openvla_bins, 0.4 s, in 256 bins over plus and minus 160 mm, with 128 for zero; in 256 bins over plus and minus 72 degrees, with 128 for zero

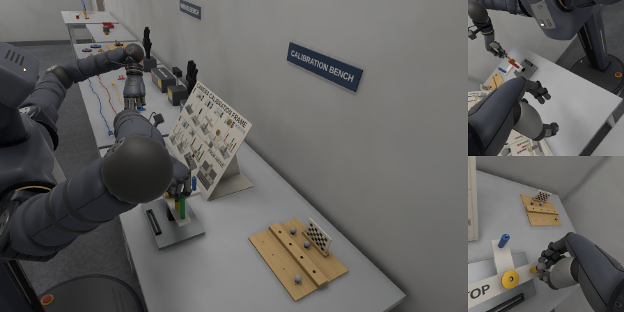R -154 103 778, -8 83 55, 96 22 -18, 8, tips 15 34 124, 24 59 126, 6 56 125, -10 43 56, -22 42 51. L -391 -168 1120, -7 83 55, -15 -56 82, 46, tips 15 -16 125, 24 -77 125, 6 -77 125, -10 -41 66, -21 -39 60. Base. Camera 683, 8 -83 -55

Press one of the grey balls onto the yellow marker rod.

128 129 129 128 128 128 0 127 125 130 129 130 129 128 130 129 128 128 128 128 128 128 128 128 128 128 128 128 122 128 128 128 128 128 128 128 128 128 128 128 128 128 128 128 128 128 128
